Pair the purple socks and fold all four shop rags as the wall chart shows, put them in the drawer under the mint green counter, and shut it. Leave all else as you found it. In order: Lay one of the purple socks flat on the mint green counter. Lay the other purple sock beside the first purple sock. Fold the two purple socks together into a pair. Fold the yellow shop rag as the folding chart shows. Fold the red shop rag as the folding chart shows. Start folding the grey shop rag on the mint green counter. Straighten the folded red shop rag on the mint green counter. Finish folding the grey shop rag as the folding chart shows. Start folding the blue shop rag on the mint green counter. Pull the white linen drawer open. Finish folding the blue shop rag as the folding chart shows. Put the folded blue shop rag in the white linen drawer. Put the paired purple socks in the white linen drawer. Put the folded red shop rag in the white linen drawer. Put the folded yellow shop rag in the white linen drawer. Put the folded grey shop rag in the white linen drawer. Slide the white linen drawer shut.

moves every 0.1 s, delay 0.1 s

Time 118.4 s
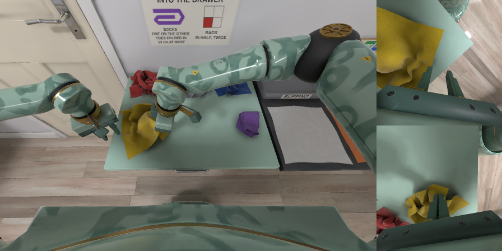C560 R476613311476597500491498400002e558541309 L428619306500600499415500448034e370546267 E500560

hold
hold
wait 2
L502499498500499500500
L503500496500497500500
R500499499500500501500 L505500494500493500500
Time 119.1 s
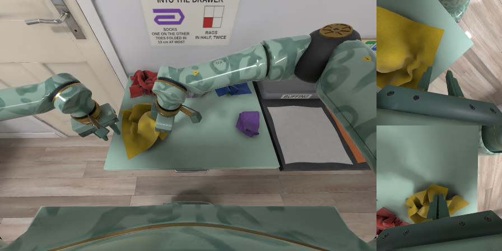C560 R476613311476597500491497400002e558541309 L429619305500600499415500447034e370546267 E500560

R501499499500500502500 L507500492500490500500
R501500499500500502500 L510500489500487500500
R501500498500499503500 L511501488500485500500
R501499498 L512501487500483500500
R502499499500500503500 L513501486500482500500
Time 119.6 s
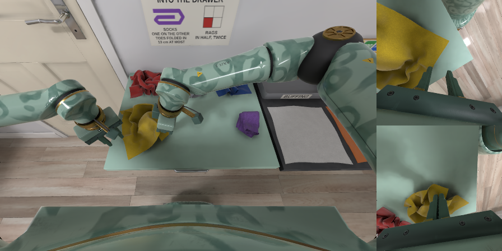C560 R476613310473596500492497400002e560542309 L433620301500600500429500430034e371548267 E500560

R501500499500500503500 L513501485499481500500
R501500498500500503500 L513501485499481500500
R501500498500500502500 L513501487500483500500
R502500498500500502500 L512502487500484500500
R501500498500500502500 L511502489500486500500
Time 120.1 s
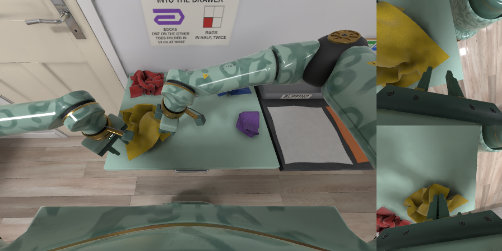C560 R477613310468595500491497400002e563543309 L440620294500600500455500411034e372552269 E500560

R501499499500500502500 L510502490500488500500
L507502493500492500500
L505503495500495500500
L504506498
L503510499500499500500
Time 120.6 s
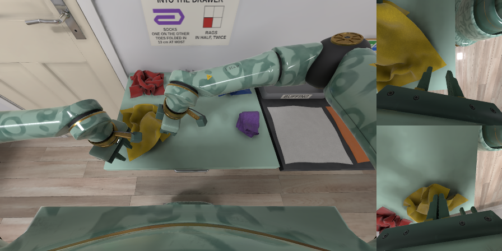C560 R477613309466594500491497400002e565544309 L444622290500600500470500404034e375555271 E500560

L501513500
L501515500
L501514500
L501510500
L500505500
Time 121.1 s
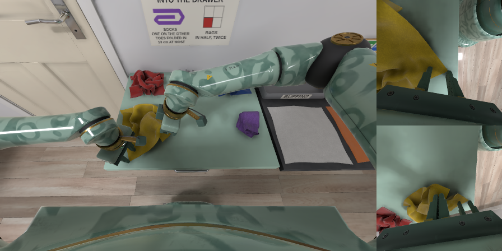C560 R477613309467594500491497400002e565544309 L445629290500600500471500404034e376559271 E500560

hold
hold
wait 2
L500503500499500500490
L500503500499500500490
L500503499499500500503
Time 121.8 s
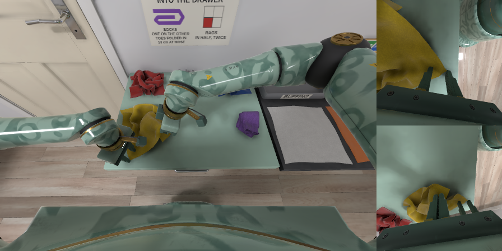C560 R477613310466594500491497400002e565544309 L445629290500600500471500404025e376559272 E500560

hold
L500503500500500500490
L500503500500500500490
hold
L500503499499500500503
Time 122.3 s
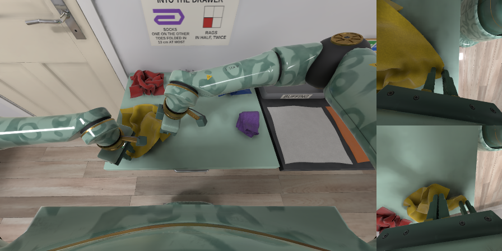C560 R477613310466594500491497400002e565544309 L445629291500600500471500404017e376559272 E500560

L500503499499500500494
L500503499500500500490
hold
L499503498499500500503
L499503499499500500497
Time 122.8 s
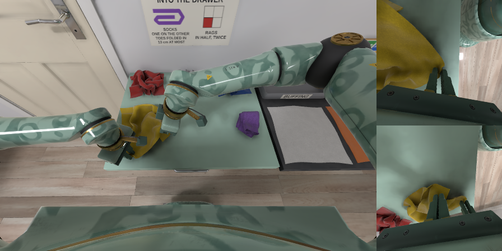C560 R477613309466594500491497400002e565544309 L445629291500600501471500404011e376559272 E500560

hold
hold
L499503499499500500503
L500503499499500500495
hold
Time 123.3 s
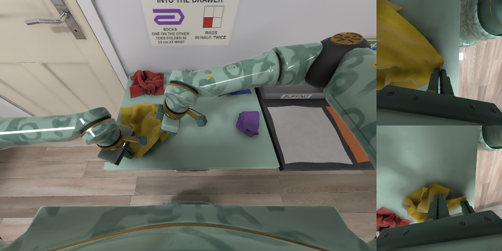C560 R477613310466594500491497400002e565544309 L445629290500600500471500404007e376559272 E500560

hold
hold
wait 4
R503500497 L500502499500500499500
R508500495500499500500 L501501499500499498500
R514500492500498499500 L503499499500498497500
